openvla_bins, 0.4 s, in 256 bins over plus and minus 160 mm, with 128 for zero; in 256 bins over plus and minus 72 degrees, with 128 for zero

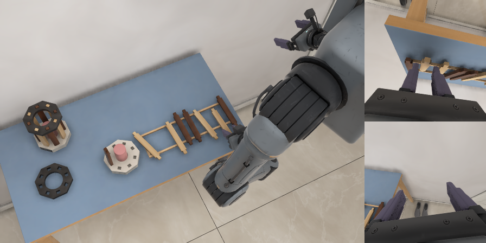R 374 -311 1509, -45 -30 84, 75 -64 17, 94. L 178 36 1602, -34 -24 91, -89 40 -22, 32. Base. Camera 1493, 2 -45 -90

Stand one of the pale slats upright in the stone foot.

128 128 128 128 128 128 255 127 130 137 128 128 128 86 128 128 128
